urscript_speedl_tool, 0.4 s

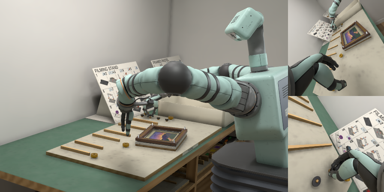R 53 524 2052, -1 100 0, -100 -1 9, 10, tips 13 28 105, 18 51 105, 3 51 104. L -46 427 1426, 0 100 0, 17 0 -99, 42, tips 13 -12 104, 18 -66 105, 3 -67 105. Base. Camera 560, 1 20 98, 100 -4 0

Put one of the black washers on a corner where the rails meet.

speedl(in_tool([0.025, 0.001, -0.096, 0.00, 0.00, -0.01]), a=5) # right
rq_move(255) # right
set_thumb([0.000, 0.000, 0.000]) # right
set_index([0.000, 0.000, 0.000]) # right
set_middle([0.000, 0.000, 0.000]) # right
speedl(in_tool([0.000, 0.000, 0.000, 0.00, 0.00, 0.00]), a=5) # left
rq_move(123) # left
set_thumb([0.000, 0.000, 0.000]) # left
set_index([0.000, 0.000, 0.000]) # left
set_middle([0.000, 0.000, 0.000]) # left
set_base([0.000, 0.000, 0.000])
